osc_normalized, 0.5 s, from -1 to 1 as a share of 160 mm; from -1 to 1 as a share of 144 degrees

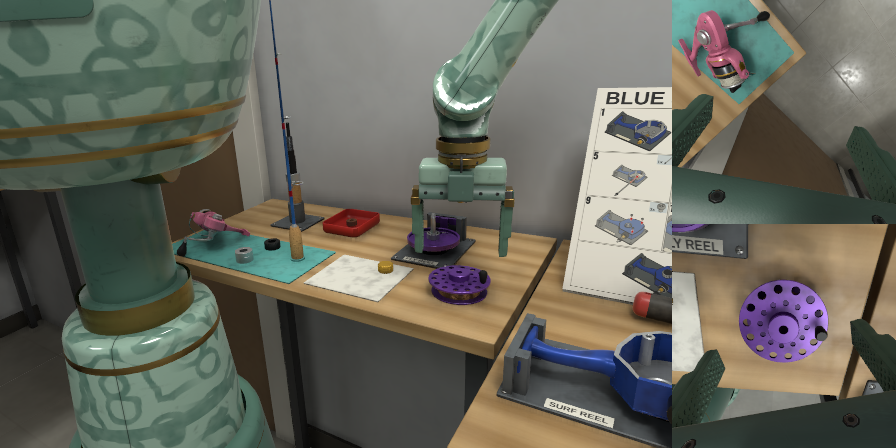R 128 -410 75, -1 1 -100, -28 -96 -1, 104. L 398 104 205, 0 0 -100, 0 100 0, 110. Base. Camera -516 -247 355, 94 1 -34, -1 -100 -7

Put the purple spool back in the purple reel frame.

[0.007, -0.003, -0.306, 0.000, 0.000, 0.000, -0.89, 0.000, 0.000, 0.000, 0.000, 0.000, 0.000, -1.00, 0.000, 0.000, 0.000]
